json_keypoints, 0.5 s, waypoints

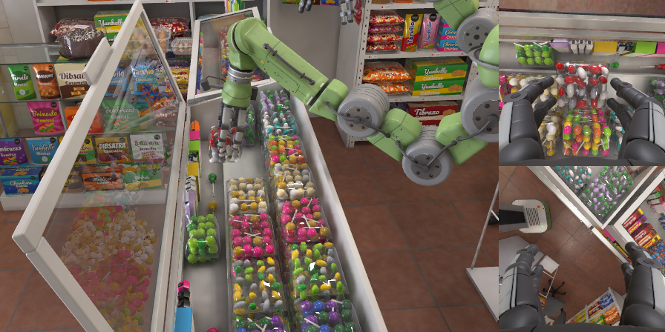R 663 -79 437, 5 6 -100, 100 0 5, 126, tips 18 -74 147, 18 74 147, -18 74 147, -18 -74 147. L 635 375 236, 15 15 -98, 71 -70 0, 85, tips 18 51 147, 18 -50 147, -18 -50 147, -18 50 147. Camera -126 1151 832, 56 -63 -54, -75 -66 -1
{"right": {"points": [656.8, -85.8, 556.5, 590.1, -79.4, 433.1, 736.0, -78.8, 440.7], "thumb": [18.4, -73.8, 146.7], "index": [18.4, 73.6, 146.7], "middle": [-18.4, 73.6, 146.7], "ring": [-18.4, -73.6, 146.7]}, "left": {"points": [617.2, 356.7, 353.3, 672.4, 338.4, 236.0, 597.4, 411.7, 236.2], "thumb": [18.4, 50.8, 147.2], "index": [18.4, -50.2, 147.5], "middle": [-18.4, -50.1, 147.5], "ring": [-18.4, 50.5, 147.2]}}

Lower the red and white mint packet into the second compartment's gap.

{"right": {"points": [656.5, -87.0, 556.7, 589.7, -80.3, 433.3, 735.6, -79.7, 440.9]}, "left": {"points": [699.1, 219.2, 337.0, 749.5, 205.8, 220.0, 685.5, 268.7, 219.6], "thumb": [18.4, 42.5, 147.1], "index": [18.4, -33.9, 147.0], "middle": [-18.4, -33.8, 147.0], "ring": [-18.4, 32.7, 146.5]}}
